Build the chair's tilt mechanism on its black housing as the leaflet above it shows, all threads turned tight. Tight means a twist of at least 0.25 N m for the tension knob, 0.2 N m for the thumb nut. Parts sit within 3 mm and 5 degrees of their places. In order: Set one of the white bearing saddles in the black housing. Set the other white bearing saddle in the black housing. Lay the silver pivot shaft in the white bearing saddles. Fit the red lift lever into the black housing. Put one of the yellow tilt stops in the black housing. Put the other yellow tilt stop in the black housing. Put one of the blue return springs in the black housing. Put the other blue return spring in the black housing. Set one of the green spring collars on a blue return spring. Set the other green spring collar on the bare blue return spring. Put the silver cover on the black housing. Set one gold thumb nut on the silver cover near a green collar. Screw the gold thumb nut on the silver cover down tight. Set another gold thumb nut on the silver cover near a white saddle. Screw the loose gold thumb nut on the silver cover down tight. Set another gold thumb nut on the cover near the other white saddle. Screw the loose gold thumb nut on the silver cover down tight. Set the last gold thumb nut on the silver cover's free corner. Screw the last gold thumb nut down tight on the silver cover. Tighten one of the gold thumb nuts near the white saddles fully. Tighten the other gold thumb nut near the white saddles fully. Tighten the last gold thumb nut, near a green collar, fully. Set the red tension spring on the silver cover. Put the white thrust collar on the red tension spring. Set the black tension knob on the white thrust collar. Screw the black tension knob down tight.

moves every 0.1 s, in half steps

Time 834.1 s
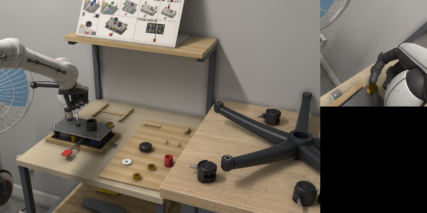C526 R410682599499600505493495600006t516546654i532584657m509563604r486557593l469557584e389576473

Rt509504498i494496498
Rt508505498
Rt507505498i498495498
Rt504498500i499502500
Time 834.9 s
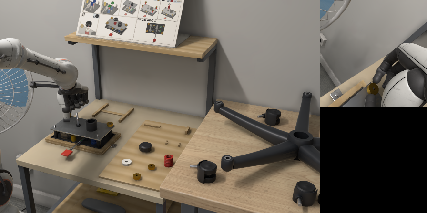C526 R410682598499600505493495600016t524539655i527590657m509563604r486557593l469557584e389576473

Rt484506500i514495500
Rt489507500i510494500
Rt496507499i503494499
Rt503507499i498493498
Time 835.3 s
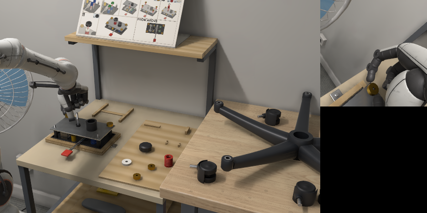C526 R410682598499600505493495600005t508547654i541584657m509563604r486557593l469557584e389576473

Rt505508499i495492498
Rt505504499
Rt505503499i496496498
Rt506502499i496497498
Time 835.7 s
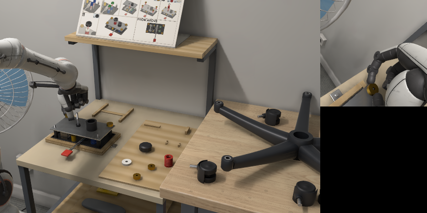C526 R410682598500600505493495600001t511549654i538581657m509563604r486557593l469557584e389576473

Rt507502499i495498498
Rt509502498i494498497
Rt509502498i493498497
Rt510503498i494497498
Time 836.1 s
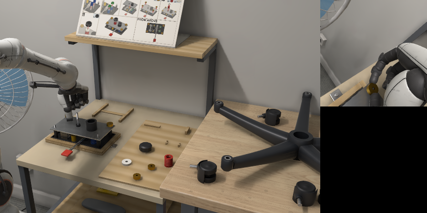C526 R410682598499600505493495600006t518546654i531584657m509563604r486557593l469557584e389576473

Rt509504498i495496498
Rt507505498
Rt503499500i498502500
Rt502496500i499505500
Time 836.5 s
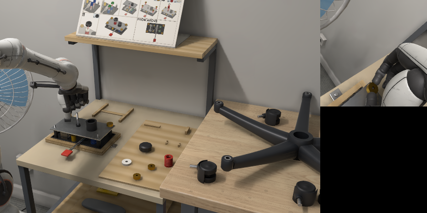C526 R410682598499600505493495600009t524544655i525585657m509563604r486557593l469557584e389576473

Rt501495500i499505500
Rt497497500i503503500
Rt490500500i509500500
Rt485504500i514496500
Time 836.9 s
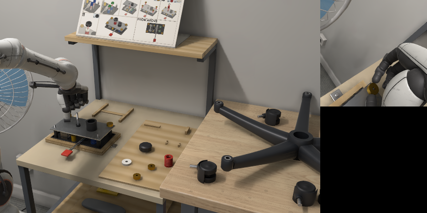C526 R410682598499600505493495600015t521540655i529590657m509563604r486557593l469557584e389576473

Rt486506500i513494500
Rt493507499i507494499
Rt500507499i499493499
Rt505508499i496492498
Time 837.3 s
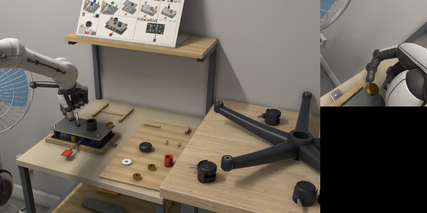C526 R410682598499600505493495600004t509548654i541582656m509563604r486557593l469557584e389576473

Rt506506499i495494498
hold
Rt505503499
Rt505502499i497497498
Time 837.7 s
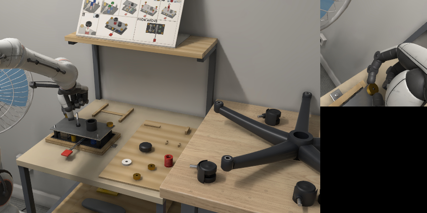C526 R410682598499600505493495600001t511550654i538580656m509563604r486557593l469557584e389576473

Rt506502499i496498498
Rt506502499i495498498
Rt507502498
Ri496497498
